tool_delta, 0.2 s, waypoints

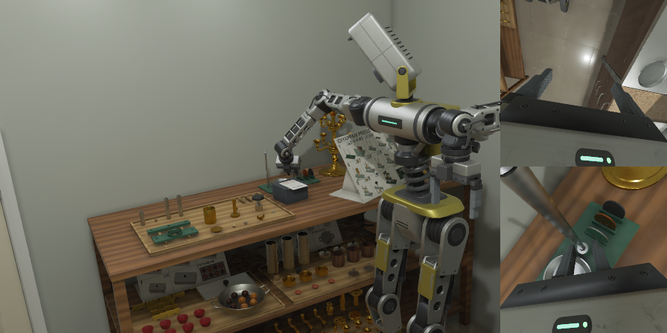R 146 714 2285, 22 76 62, 94 0 -34, 30. L 463 475 1136, 0 100 0, 42 0 -91, 110. Base. Camera 774, -2 28 96, 100 9 0

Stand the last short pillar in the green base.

R496497470501500499500 L501500499 B500500500
